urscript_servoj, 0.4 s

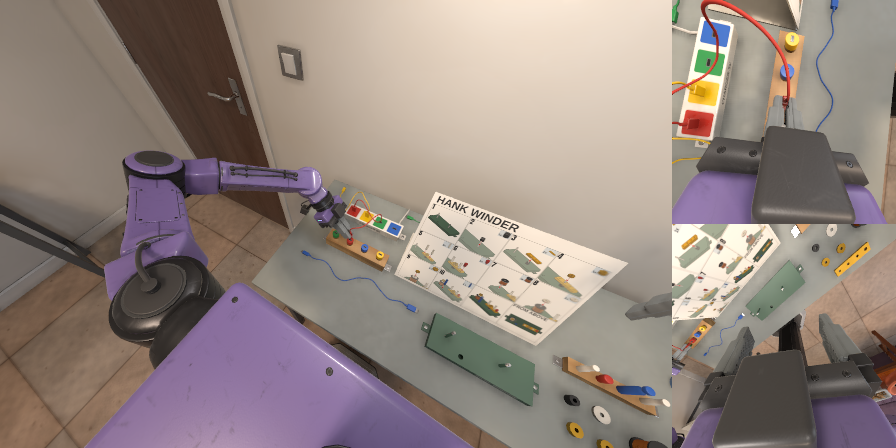R joints 154 77 52 121 65 133 -158, 381 -330 384, 0 0 -100, -48 -88 0, 94. L joints 85 69 69 104 -42 -54 -61, 461 215 95, 3 -64 -77, -100 -4 0, 7. Torso joints 788. Base. Camera 111 38 713, 48 30 -82, 53 -85 0
servoj([2.6924, 1.3470, 0.9037, 2.1034, 1.1280, 2.3205, -2.7590]) # right
rq_move(0) # right
servoj([1.4796, 1.2045, 1.1980, 1.8158, -0.7277, -0.9362, -1.0711]) # left
rq_move(237) # left
set_torso([0.788])
set_base([0.000, 0.000, 0.0000])

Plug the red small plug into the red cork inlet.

servoj([1.4539, 1.1849, 1.1934, 1.7887, -0.7199, -0.9183, -1.1114]) # left
rq_move(255) # left
set_base([0.000, 0.000, 0.0003])
